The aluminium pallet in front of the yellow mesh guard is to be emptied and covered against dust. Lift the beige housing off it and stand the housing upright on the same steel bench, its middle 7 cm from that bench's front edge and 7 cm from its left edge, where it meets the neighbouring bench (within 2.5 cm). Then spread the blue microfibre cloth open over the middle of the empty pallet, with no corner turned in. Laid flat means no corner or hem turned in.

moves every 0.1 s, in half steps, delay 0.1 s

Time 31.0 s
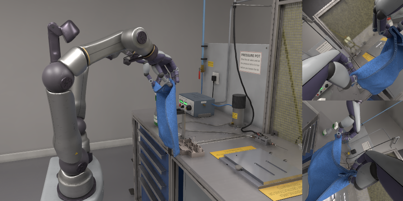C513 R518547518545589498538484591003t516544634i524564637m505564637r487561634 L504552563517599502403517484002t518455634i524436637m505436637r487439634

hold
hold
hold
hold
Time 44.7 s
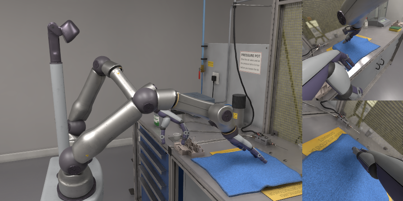C513 R588632509490599497595511529034t561614582i533658606m505671610r478660606 L519609529496593462400496503070t516492637i526406638m505406638r484405634

R550516521502504494500 L450464550
R547516522501504494500m500495505 L460470546
R540514519500504496500 L472478536
R527510514501502498500 L482486523
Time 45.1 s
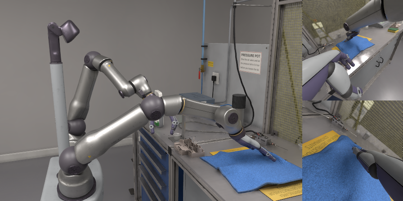C513 R599634514497600499597503526034t561614582i533658606m506670611r478660606 L509601539495592462400496503070t516492637i526406638m505406638r484405634

R515492506 L492494509
R502474501 L498498504
R486470496
R475476492m500502498
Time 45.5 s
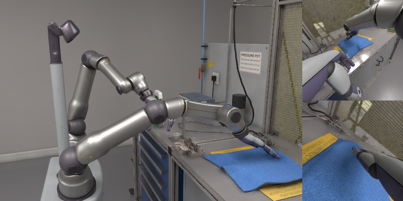C513 R602631515497600499597503525032t561614582i533658606m506666615r478660606 L507600541495593462400496503070t516492637i526406638m505406638r484405634

R466494488m500504496
R462512486
R477526492
R498532499
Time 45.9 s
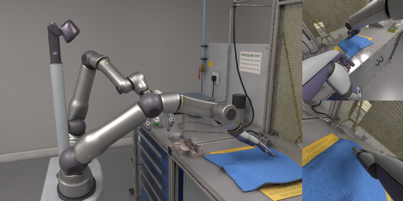C513 R595631512497600499597503525033t561614582i533658606m506670611r478660606 L507600541495593462400496503070t516492637i526406638m505406638r484405634

R511526505
R515512505
R523508508
R526506509m500497503
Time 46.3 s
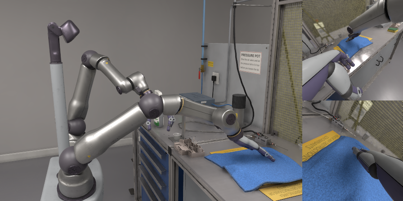C513 R597635513498600499597502526035t561614582i533658606m505672608r478660606 L507600541495593463400496503070t516492637i526406638m506406638r484405634

R522506510m500497504
R513504506
Rm500496505
Rm500496505
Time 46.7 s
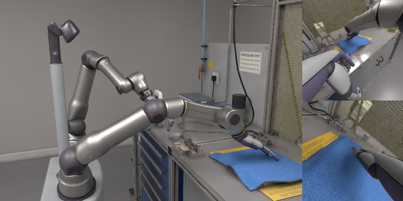C513 R602635515498600500597502526034t561614582i533658606m505672609r478660606 L507600541495593463400496503070t516492637i526406638m506406638r484405634

hold
Rm500495505
R497504501m500495506
R497490501499500506500
R496478500m500495506
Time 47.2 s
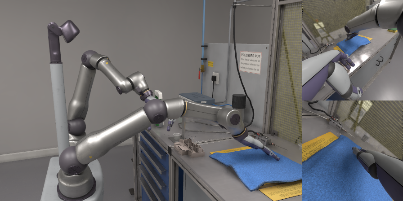C513 R602634515497600499597503526033t561614582i533658606m505670611r478660606 L507600541495593463400496503070t516492637i526406638m505406638r484405634

R489474500498500506500
R483478495m500500499
R475494492m500503497
R472512490m500504496
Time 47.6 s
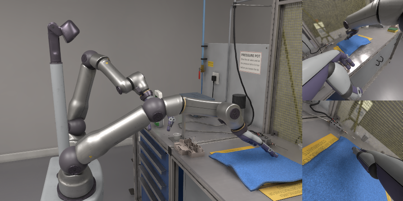C513 R598630514495600498597505526032t561614582i533658606m506668613r478660606 L507600541495593463400496503070t516492637i526406638m505406638r484405634

R483526495
R500532500
R511526505
R513516506m500499501
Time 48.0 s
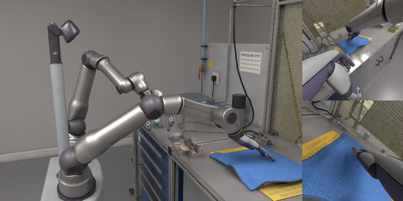C513 R597635514496600499597504525035t561614582i533659606m506673607r478660606 L507600541495593463400496503070t516492637i526406638m506406638r484405634

R515512506
R515510506m500496504
R513510506m500494507
R509508504
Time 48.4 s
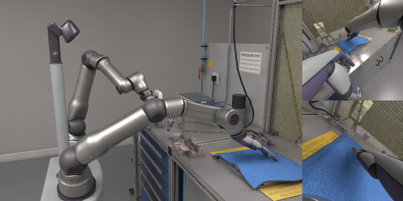C513 R601635515497600499597503526035t561614582i533659605m505673607r478661606 L507600541495593463400496503070t516492637i526406638m505406638r484405634

Rm500494508
R499510502m500493508
Rm500493509
Rm500493509
R496508500m500493509
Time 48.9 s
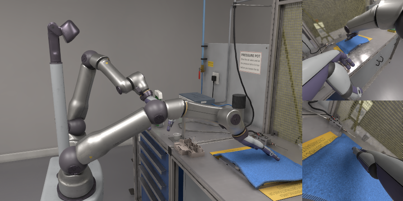C513 R602635515498600499597502526035t561614582i533659605m506672608r478661606 L507600541495593463400496503070t516492637i526406638m506406638r484405634

R496492500m500492509
R494474499
R486450498499502506500
R475434493499502506500m500499501
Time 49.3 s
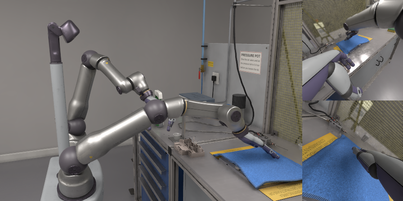C513 R601629515496600499597505525031t561614582i533659605m505664617r478660606 L507600541495593463400496503070t516492637i526406638m506406638r484405634

R448444484499500508500m500504495
R425472476498500510500m500505494
R415496474497500512500m500504495
R421516477497500512500m500502498
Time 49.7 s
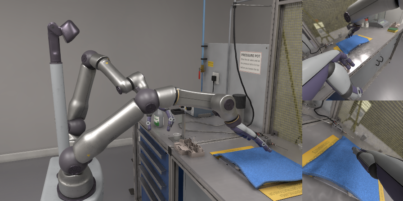C513 R586622510489599497596511525033t561614582i533659605m505669612r478660606 L507600541495593462400496503070t516492637i526406638m505406638r484405634

R437534479499500508500
R453548484499500506500
R467546490
R478536495500500504500
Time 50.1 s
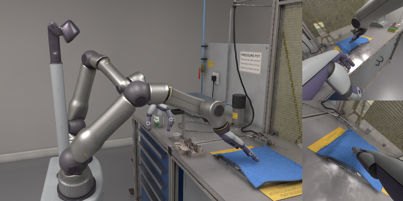C513 R575629507485599496596516525033t561614582i533659605m506670611r478660606 L507600541495593462400496503070t516492637i526406638m506406638r484405634

R483520495
R481512494
R475510493m500494508
R473508493m500493509
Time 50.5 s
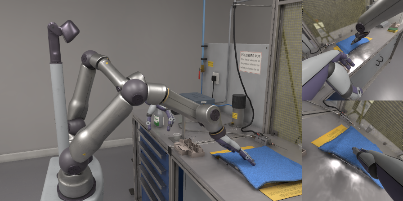C513 R572632505486599497596515525036t561614582i533659605m505675605r478661606 L507600541495593463400496503070t516492637i526406638m505406638r484405634

R469506491m500492510
R471508492m500492511
R474508491m500491511
R477508492m500490512
